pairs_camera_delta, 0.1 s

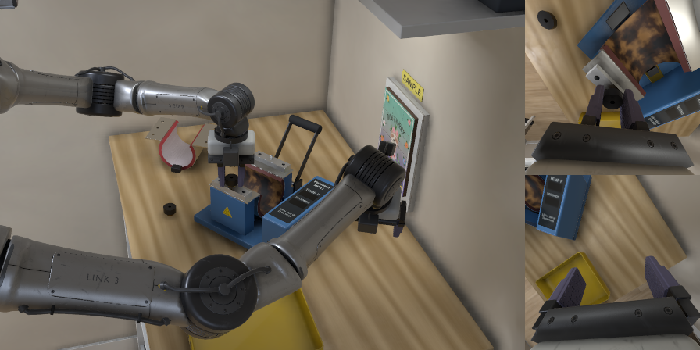R 185 81 1262, 7 47 88, 98 11 -13, 94. L -66 5 1521, -2 83 55, 100 1 2, 28. Camera 1003, 2 -83 -56

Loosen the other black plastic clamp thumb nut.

R: position x=+0 y=+0 z=+0 | L: position x=+0 y=-1 z=+0 rotation rx=+0.5 ry=-24.1 rz=-16.2 grip=-28
